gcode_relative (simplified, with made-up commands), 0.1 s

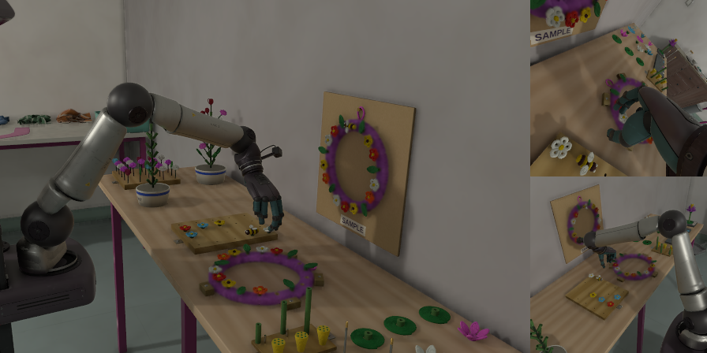R 583 -149 84, 0 -1 -100, 5 -100 0, 38, tips 15 20 125, 24 73 126, 6 74 126, -10 40 66, -21 39 59. Base. Camera -92 -1206 557, 51 82 -26, 85 -52 3

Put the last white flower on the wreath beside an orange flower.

G91 G1 X9.2 Y15.6 Z-1.9 A0.0 B0.0 C0.3 S38.1
